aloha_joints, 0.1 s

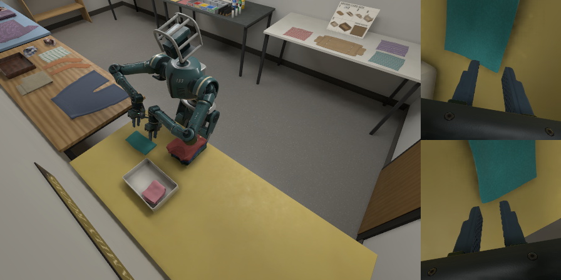R joints 85 49 -103 131 53 -78 -2, 404 -164 69, 39 -1 -92, 92 -1 39, 24. L joints 70 21 -86 116 51 -97 8, 403 22 69, 36 0 -93, -93 -10 -36, 31. Torso joints 366. Base. Camera 790 895 1125, -46 -41 -78, -65 76 -2
[1.225, 0.367, -1.501, 2.032, 0.887, -1.684, 0.131, 0.28, 1.489, 0.863, -1.795, 2.278, 0.933, -1.362, -0.034, 0.22, 0.366, 0.000, 0.000, 0.000]

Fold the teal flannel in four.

[1.222, 0.341, -1.429, 1.968, 0.999, -1.718, 0.173, 0.32, 1.547, 0.880, -1.781, 2.256, 1.090, -1.365, -0.107, 0.24, 0.367, 0.000, 0.000, 0.000]
